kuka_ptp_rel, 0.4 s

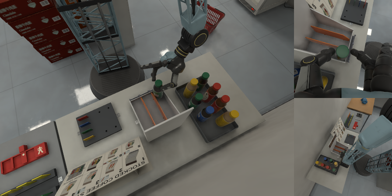R joints -41 66 8 99 121 -52 72, 565 304 211, 24 -58 -78, -91 -42 3, 47, tips 0 -37 175, 30 117 164, 0 34 178, -30 116 164. Torso joints 814. Base. Camera 913 184 902, -38 5 -93, 24 97 -4

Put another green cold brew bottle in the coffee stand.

PTP_REL {A1 0.25, A2 -1.44, A3 0.34, A4 0.89, A5 0.27, A6 -0.49, A7 -0.44}
GRIP(52.3)
SET_thumb({thumb_x 0.0, thumb_y -2.4, thumb_z 0.0})
SET_index({index_x 0.0, index_y 4.1, index_z -4.1})
SET_middle({middle_x 0.0, middle_y 2.0, middle_z 0.1})
SET_ring({ring_x 0.0, ring_y 3.4, ring_z -3.5})
